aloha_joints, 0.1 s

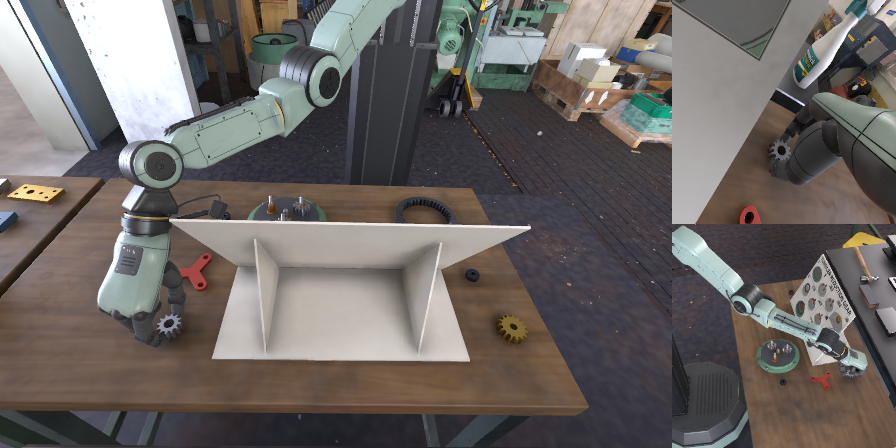R joints 35 50 39 21 -57 -36, 755 -378 22, -1 0 -100, 100 -9 -1, 20, tips 20 28 149, 20 81 150, 8 53 77, -14 50 69. Torso joints 670. Base. Camera 1006 -88 511, -74 -5 -68, -10 99 4
[0.609, 0.865, 0.675, 0.359, -0.995, -0.627, 0.17, 0.020, 0.028, 0.149, 0.020, 0.081, 0.150, 0.008, 0.053, 0.077, -0.014, 0.050, 0.069, 0.670, 0.000, 0.000, 0.000]

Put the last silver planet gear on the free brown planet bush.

[0.612, 0.844, 0.777, 0.344, -1.071, -0.598, 0.04, 0.021, 0.035, 0.148, 0.021, 0.075, 0.148, 0.008, 0.053, 0.077, -0.014, 0.050, 0.069, 0.670, 0.000, 0.000, 0.000]
